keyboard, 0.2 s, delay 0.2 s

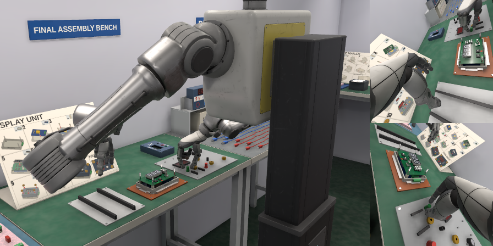R 10 589 1396, -5 100 0, -100 -5 3, 8, tips 16 33 134, 17 68 136, 7 47 80, -11 43 71. L -274 509 1204, 0 100 0, -3 0 -100, 84, tips 11 -1 133, 26 -101 135, 7 -101 135, -11 -43 71. Base. Camera 1418, 0 28 96, 100 0 0

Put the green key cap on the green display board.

R> f1 x8 thumb 0 3 -1 index 1 -3 -1
